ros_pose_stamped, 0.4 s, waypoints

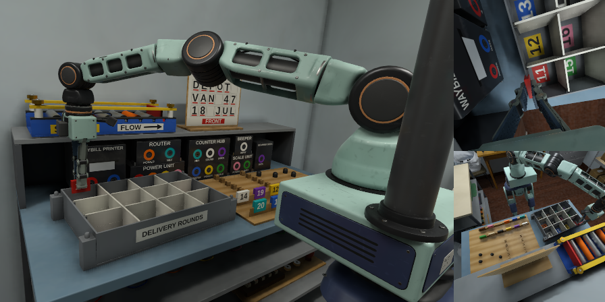R 637 350 877, 1 1 -100, -100 -7 -1, 11. Base. Camera -196 522 1171, 75 -62 -23, -62 -78 9
pose: {position: {x: 0.6371, y: 0.3500, z: 0.8767}, orientation: {x: -0.730, y: 0.683, z: 0.000, w: 0.005}}
gripper: {position: 0.0108}
base: {forward: 0.0000, left: 0.0000, turn_left: 0.000}

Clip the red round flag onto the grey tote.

pose: {position: {x: 0.6372, y: 0.3500, z: 0.8759}, orientation: {x: -0.730, y: 0.683, z: 0.002, w: 0.001}}
gripper: {position: 0.0262}
